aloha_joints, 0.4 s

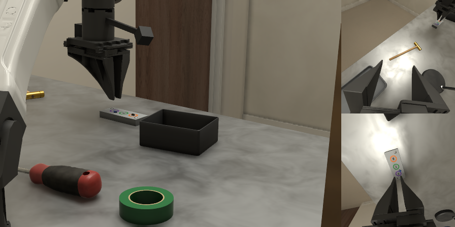R joints 36 51 48 81 89 -57, 448 -60 46, -1 2 -100, -100 -5 0, 13. L joints -33 -10 137 34 43 106, 369 315 118, 58 -50 -65, -72 -68 -12, 75. Camera -179 -813 291, 69 67 -28, 70 -71 2
[-0.568, -0.174, 2.392, 0.597, 0.751, 1.852, 1.00, 0.626, 0.894, 0.835, 1.405, 1.551, -0.996, 0.17]

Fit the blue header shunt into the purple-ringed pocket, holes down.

[-0.568, -0.174, 2.392, 0.597, 0.751, 1.852, 1.00, 0.581, 0.961, 0.708, 1.420, 1.551, -0.481, 0.17]
